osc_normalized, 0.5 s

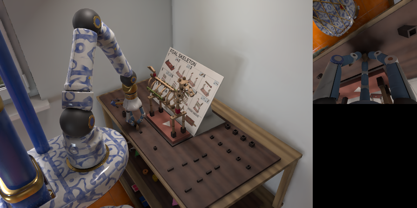R 374 166 47, 0 0 -100, 92 38 0, 20, tips 0 -18 146, 16 9 146, -16 9 146. Base. Camera -118 -703 833, 48 66 -57, 78 -62 -6

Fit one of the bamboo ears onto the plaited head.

[-0.004, -0.001, -0.018, 0.000, 0.000, 0.000, 1.00, 0.000, 0.001, 0.001, -0.035, -0.015, 0.001, -0.004, 0.000, 0.002, 0.000, 0.000, 0.000]
